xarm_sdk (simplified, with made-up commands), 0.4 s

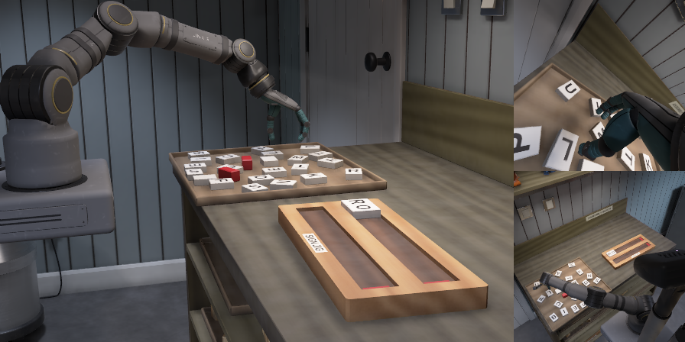R 591 279 63, -1 -1 -100, 95 -33 0, 55, tips 13 6 104, 18 73 105, 3 73 105. Base. Camera 149 -1327 369, 22 95 -23, 97 -23 -3
arm.set_servo_cartesian([590.9, 278.8, 62.8, -179.8, 0.5, 71.0])
arm.set_gripper_position(576)
arm.move_thumb(12.7, 5.6, 104.5)
arm.move_index(17.7, 72.7, 105.3)
arm.move_middle(3.2, 73.0, 105.1)
base.move(0.0, 0.0, 0.0)

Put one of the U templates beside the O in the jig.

arm.set_servo_cartesian([591.7, 303.2, 57.4, -179.8, 0.3, 70.9])
arm.move_thumb(12.8, 5.9, 104.5)
arm.move_index(17.6, 72.9, 105.3)
arm.move_middle(3.2, 73.2, 105.1)
